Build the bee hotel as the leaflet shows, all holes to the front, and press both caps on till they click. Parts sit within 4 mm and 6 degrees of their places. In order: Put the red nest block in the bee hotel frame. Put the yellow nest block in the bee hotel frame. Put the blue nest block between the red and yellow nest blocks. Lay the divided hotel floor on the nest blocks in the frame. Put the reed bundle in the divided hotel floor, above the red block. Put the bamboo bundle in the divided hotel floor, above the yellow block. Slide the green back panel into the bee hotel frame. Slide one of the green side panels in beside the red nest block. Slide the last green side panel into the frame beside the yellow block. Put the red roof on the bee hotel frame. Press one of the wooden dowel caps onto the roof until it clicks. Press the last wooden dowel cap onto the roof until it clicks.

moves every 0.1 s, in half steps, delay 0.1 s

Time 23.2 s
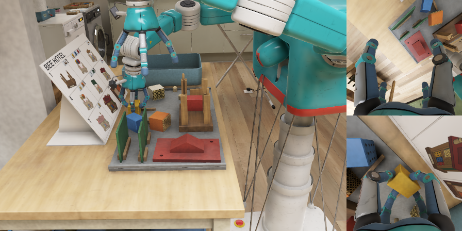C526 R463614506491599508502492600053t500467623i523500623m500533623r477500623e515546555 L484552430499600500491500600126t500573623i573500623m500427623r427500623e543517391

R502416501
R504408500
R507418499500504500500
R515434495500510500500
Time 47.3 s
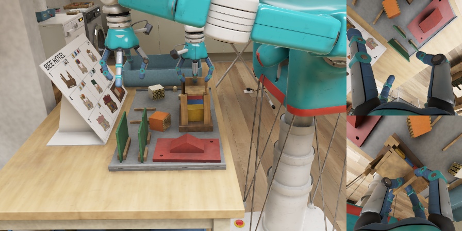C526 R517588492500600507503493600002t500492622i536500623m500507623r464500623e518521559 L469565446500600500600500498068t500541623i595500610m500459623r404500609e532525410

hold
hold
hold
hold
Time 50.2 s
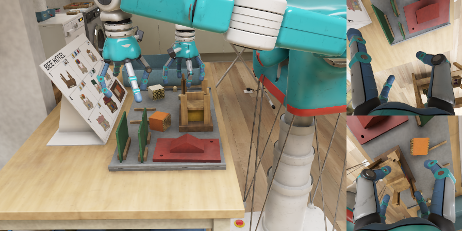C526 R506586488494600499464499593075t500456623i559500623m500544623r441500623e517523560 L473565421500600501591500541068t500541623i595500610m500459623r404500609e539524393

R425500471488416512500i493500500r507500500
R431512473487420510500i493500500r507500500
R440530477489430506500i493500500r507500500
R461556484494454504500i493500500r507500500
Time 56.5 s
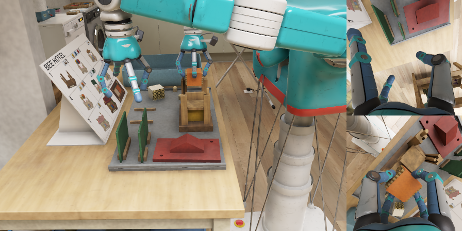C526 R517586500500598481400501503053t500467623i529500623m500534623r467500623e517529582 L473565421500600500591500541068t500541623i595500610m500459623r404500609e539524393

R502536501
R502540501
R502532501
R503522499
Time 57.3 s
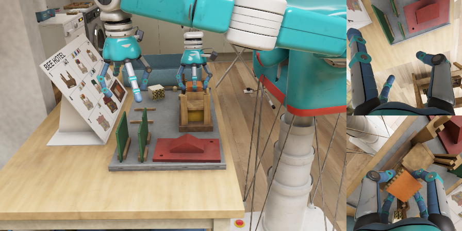C526 R517598500500598481400501503053t500467623i529500623m500534623r467500623e516536582 L473565421500600500591500541068t500541623i595500610m500459623r404500609e539524393

Rt500507498i491500497m499489497r511500497
R502496501t500502499i497500499m500496499r504500499
Rt500499500i501500500m500501500r499500500
R502492501t500498500i502500500m500502500r498500500
R503484499t500497500i503500500m500503500r497500500
R503476499t500496500i504500500m500504500r496500500
R502462501t500493500i511500500m500508500r493500500
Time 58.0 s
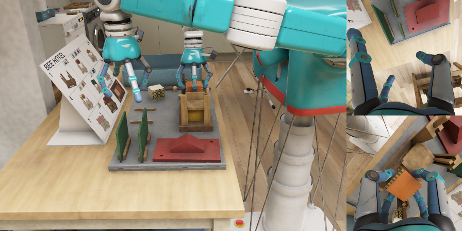C526 R517596500500598481400501503058t500465623i531500623m500536623r465500623e516535582 L473565421500600500591500541068t500541623i595500610m500459623r404500609e539524393

R502452501m500505500
R502466501
R500486500m500501500
hold
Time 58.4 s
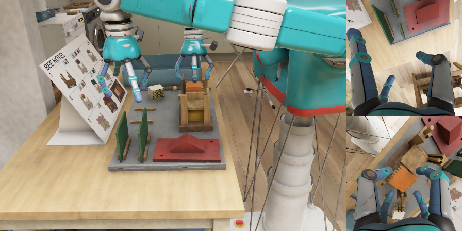C526 R517589500500598481400500503070t500458623i541500623m500542623r459500623e516531582 L473565421500600500591500541068t500541623i595500610m500459623r404500609e539524393

R503496499
hold
hold
Ri501500500r499500500
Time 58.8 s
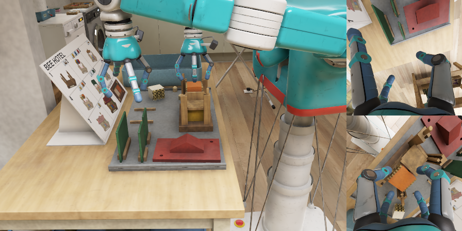C526 R517589500500598481400501503071t500458623i542500623m500542623r458500623e516531582 L473565421500600500591500541068t500541623i595500610m500459623r404500609e539524393

Rt500495501i509500501m500505501r492500501
Rt500486503i524500501m500515503r478500501
Rt500477502i541500493m500524501r464500496
Rt500476499i542500487m500525499r461500489
Ri530500486r470500488
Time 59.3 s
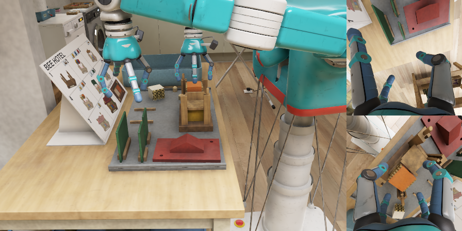C526 R517589500500598481400501503098t500444626i564500624m500556626r438500625e516531582 L473565421500600500591500541068t500541623i595500610m500459623r404500609e539524393

Rt500491498
Rt500496499i507500494m500503499r490500493
Rt500499499r494500495
R499494502t500505500m500496500
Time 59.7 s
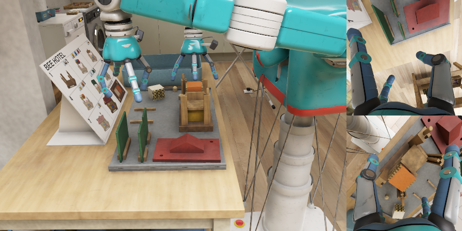C526 R517589500500598481400501503126t500427623i594500611m500572624r408500612e516531582 L473565421500600500591500541068t500541623i595500610m500459623r404500609e539524393

R493476510502506501500t500512500m500488500
R482460523506518500500t500512500
R459468550512538498500t500510500i501500500m500490499e513470527
R437482578516556498500t500507500m500490499e516474539
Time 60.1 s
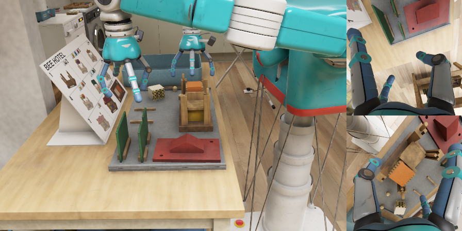C526 R515585503499599483400500509112t500438623i596500609m500562624r404500609e517528583 L473565421500600500591500541068t500541623i595500610m500459623r404500609e539524393

R425492594518566494500t500505500m500490500e516484544
R420496597518570493500t500505500m500489500e514492539
R418498598518570488500t500506500m500488500e511496531
R418500598518570488500t500507500m500490500
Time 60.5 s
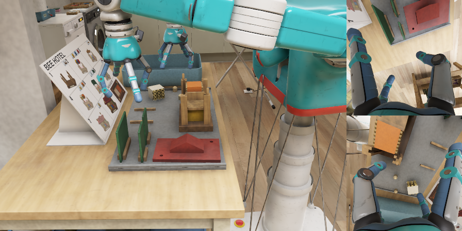C526 R500583521498600496415500552092t500445624i597500608m500551623r404500609e520524592 L473565421500600500591500541068t500541623i595500610m500459623r404500609e539525393

R424506592514566487500t500508500m500495500
R435518581512556488500t500508500m500497500
R458548554508536492500t500499500
R481578525503518497500t500500499i498500501m500492499r501500501
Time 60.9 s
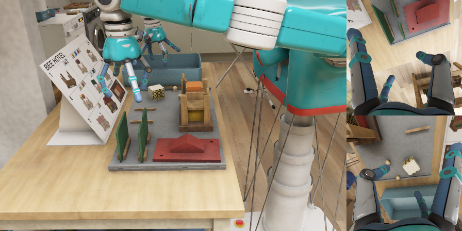C526 R484585541509599506448500586075t500455624i596500608m500542623r404500609e521526596 L473565421500600500591500541068t500541623i595500610m500459623r404500609e539524393

R495594507t500503500i499500500m500499500r500500499
R500588500t500504500m500497500r501500500
R503562499500500500500t500508499i499500501m500493499r501500501
R503532499t500502500i500500501m500502500r497500497
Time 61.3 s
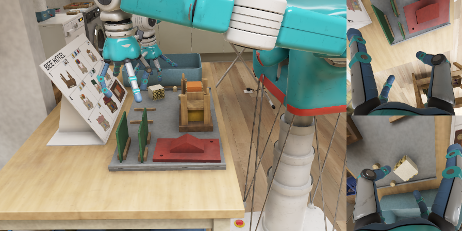C526 R481603544511599506456499590069t500457623i595500609m500539623r406500610e519536596 L473565421500600500591500541068t500541623i595500610m500459623r404500609e539524393

Rm500504500r497500497
R502500501i501500499r497500497
Rr497500497
Ri501500499
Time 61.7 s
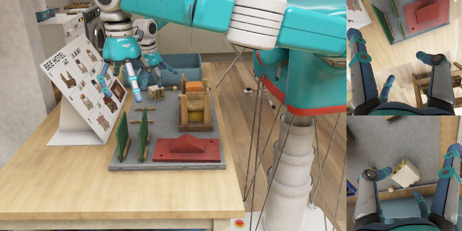C526 R481608544512599506456499590068t500459623i596500609m500540623r406500611e519538596 L473565421500600500591500541068t500541623i595500610m500459623r404500609e539524393

Ri503500497
Ri503500497
Ri503500497
Ri502500498
R502500501
R502512501
R502526501i502500498
R503528499
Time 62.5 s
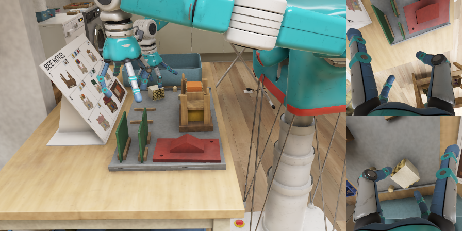C526 R481609544512599506456499590069t500459623i593500611m500541623r406500611e519539596 L473565421500600500591500541068t500541623i595500610m500459623r404500609e539524393

R503524499
R502512501i502500498
R502502501
Ri502500498
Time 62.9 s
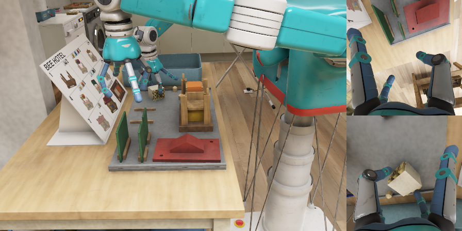C526 R481614544512599506456499590069t500459623i593500612m500541623r406500611e519542595 L473565421500600500591500541068t500541623i595500610m500459623r404500609e539524393

Ri502500498
Rt500504500i505500496m500496500r498500498
Rt500505500m500495500
Rt500505500
Rt500505500m500495500r497500497
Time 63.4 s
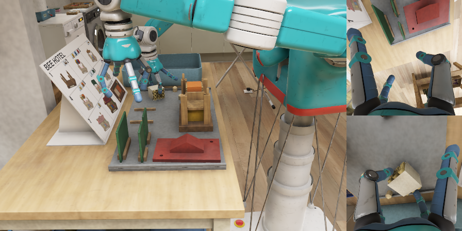C526 R481614544512599506456499590062t500463623i594500610m500538623r407500611e519542595 L473565421500600500591500541068t500541623i595500610m500459623r404500609e539524393

Rt500505500m500495500r497500497
Rt500505500i501500499m500495500
Rt500502499m500498499
Rt500505498i499500500m500492498r498500498
Rt500509497i497500503m500487496r501500501
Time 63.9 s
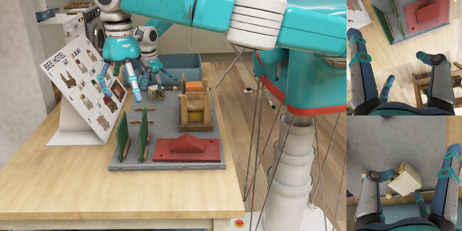C526 R481614544512599506456499590056t500466623i595500610m500535623r407500612e519542595 L473565421500600500591500541068t500541623i595500610m500459623r404500609e539524393

Rt500510497i494500504m500486496r503500503
Ri494500504m500486496r505500503
R500488500i495500504r505500503
R500474500i494500504r505500504
R502448501r506500503
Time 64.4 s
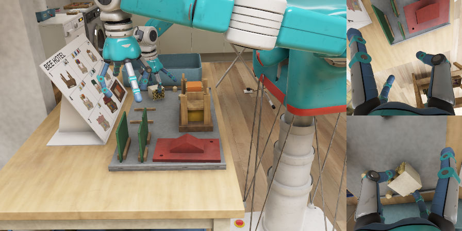C526 R481614544512599506456499590053t500467623i588500615m500534623r413500616e519541595 L473565421500600500591500541068t500541623i595500610m500459623r404500609e539524393

R504428500e507458505
R503414499i495500503r504500503
R502410501i495500503r506500503
R502408501
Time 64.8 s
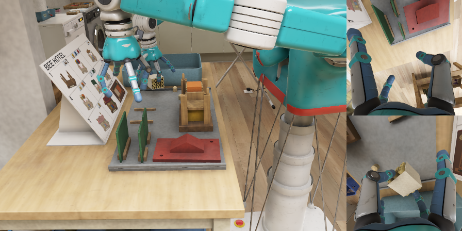C526 R481600544511599506456499590053t500467623i582500619m500534623r418500619e520534596 L473565421500600500591500541068t500541623i595500610m500459623r404500609e539524393

R503408499500498500500i498500501r501500500
R510412487500492500500r501500500
R521420472500484500500
R539442438500468500500
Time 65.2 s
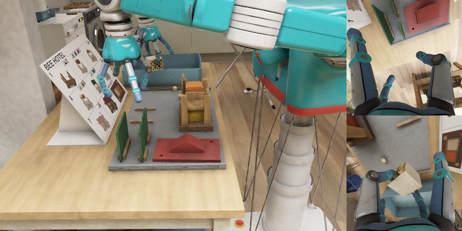C526 R482582543511599506453500589053t500467623i578500621m500534623r422500621e521525596 L473565421500600500591500541068t500541623i595500610m500459623r404500609e539524393

R555466410500454500500
R567484393501444498500i499500500r501500501e486486431
R568494390501442498500e487488423
R569498388500440500500
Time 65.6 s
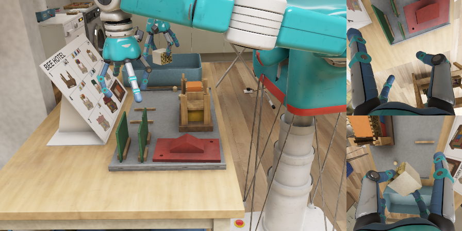C526 R492573526509599509429500570053t500467623i578500621m500534623r424500621e520521586 L473565421500600500591500541068t500541623i595500610m500459623r404500609e539524393

R569498388499440502500i498500501r501500500
R571498389500440500500
R569502392500442500500
R561518402498448499500
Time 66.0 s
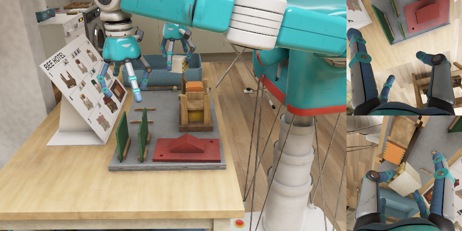C526 R506574502504599513405500532053t500467623i576500622m500534623r425500622e518520566 L473565421500600500591500541068t500541623i595500610m500459623r404500609e539524393

R549536421498456499500
R531540452500472500500
R515532480
R506518496
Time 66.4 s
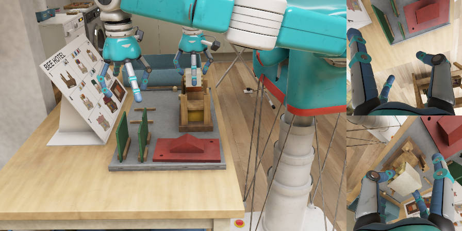C526 R516580485500599513400500501053t500467623i576500622m500534623r425500622e519524550 L473565421500600500591500541068t500541623i595500610m500459623r404500609e539524393

hold
hold
hold
Ri506500497r494500497
hold
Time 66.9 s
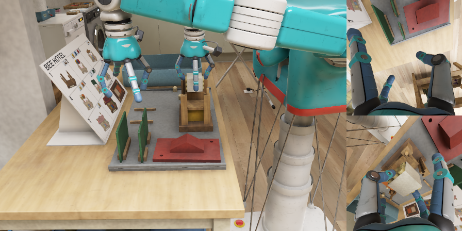C526 R516583485500599513400500500053t500467623i576500622m500534623r425500622e519525549 L473565421500600500591500541068t500541623i595500610m500459623r404500609e539524393

Ri506500497r494500497
Ri506500497r494500497
Ri506500497r494500497
R500498500500498500500i505500497r494500497
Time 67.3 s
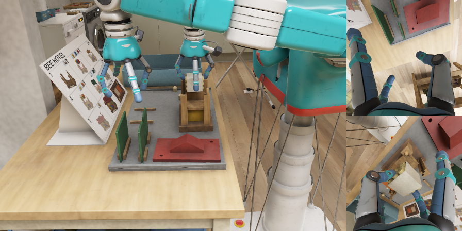C526 R516582485500599513400500500053t500467623i583500619m500534623r418500619e519525550 L473565421500600500591500541068t500541623i595500610m500459623r404500609e539524393

Rr495500496
Ri502500498
hold
R504496500
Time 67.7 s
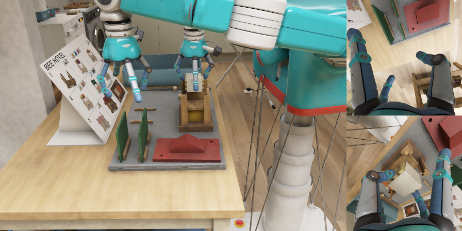C526 R516583485500599513400500500053t500467623i586500617m500534623r413500616e519525549 L473565421500600500591500541068t500541623i595500610m500459623r404500609e539524393

hold
hold
R503498499499504502500
R504500500499506502500
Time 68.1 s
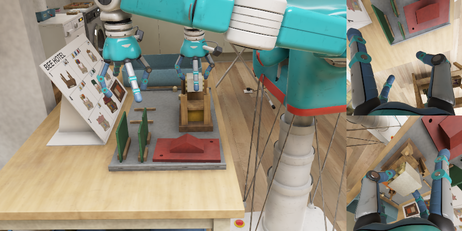C526 R516583485500599513400500499053t500467623i585500617m500534623r415500617e519525549 L473565421500600500591500541068t500541623i595500610m500459623r404500609e539524393

R504506500499506502500
R502512501
R502520501
R502528501
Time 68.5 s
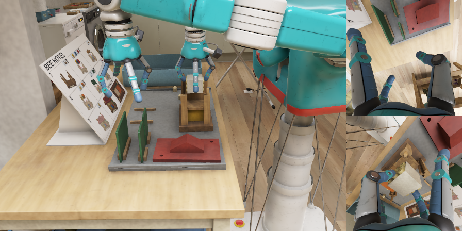C526 R517584485499599513400499503053t500467623i585500617m500534623r415500617e518526550 L473565421500600500591500541068t500541623i595500610m500459623r404500609e539524393

R502536501
R502540501
R504532500
R503522499
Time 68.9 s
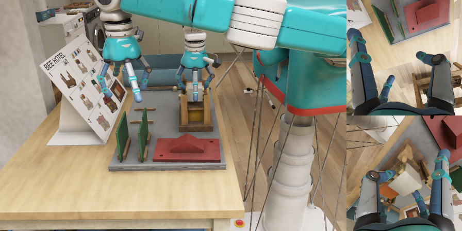C526 R517592485500599513400499503053t500467623i585500617m500534623r415500617e518530549 L473565421500600500591500541068t500541623i595500610m500459623r404500609e539524393

R502510501
R502504501
hold
hold
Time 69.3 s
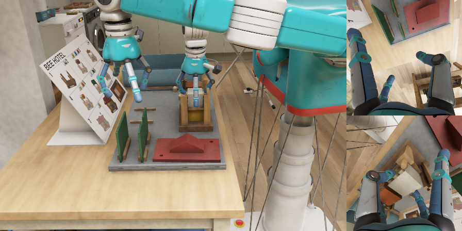C526 R517596485500599513400499503053t500467623i585500617m500534623r415500617e517532549 L473565421500600500591500541068t500541623i595500610m500459623r404500609e539524393

hold
Lt500502500i501500499m500498500r501500500
Lt500510502i495500504m500491502r506500505
Lt500520502i487500509m500479502r514500510
Lt500524501i481500511m500473500r519500512
Lt500520499i484500508m500477498r518500510
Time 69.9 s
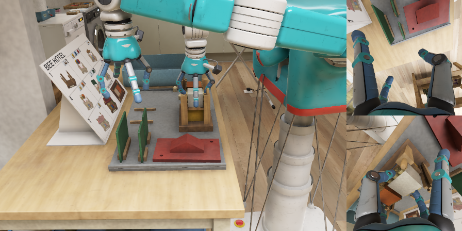C526 R517596485500599513400499503053t500467623i585500617m500534623r415500617e517532549 L473565421500600500591500541087t500551625i589500615m500450625r409500613e539524393

Li491500503
Lt500506498i498500500
Lt500503499
hold
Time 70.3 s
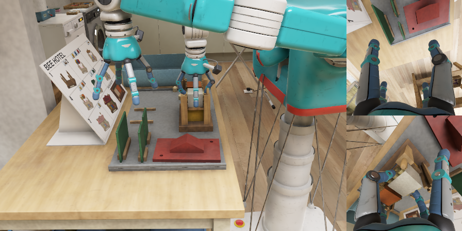C526 R517596485500599513400499503053t500467623i585500617m500534623r415500617e517532549 L473565421500600500591500541126t500571624i571500625m500428624r426500623e539524393

Rt500505499i501500499m500493499r499500499 L501500503500492500500t500492499i492500499m500508499r509500500
R502496501t500501500i501500500m500499500r499500500 L498506510500480500500t500488500i488500500m500512500r513500501
R502494501t500498500m500501500 L494518519500460500500t500489499r512500499
Rt500497500m500502500 L489530530500436500500t500492499i490500499m500510499r511500499
